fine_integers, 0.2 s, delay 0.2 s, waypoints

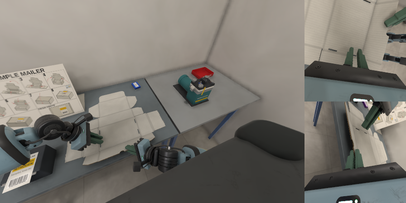R 389 2 816, 64 61 -46, 60 -3 80, 4. L 478 121 830, -1 -45 -89, -100 -4 3, 13. Base. Camera 178 -31 1334, 63 -26 -73, -39 -92 0
38933,210,81582,14905,20527,15184,353,47754,12057,83020,19939,-19075,4457,1275,0,0,0

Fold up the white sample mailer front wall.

40216,1,82943,18771,22210,13711,0,51633,15209,90938,20730,-14773,2988,3646,-41,-63,-6
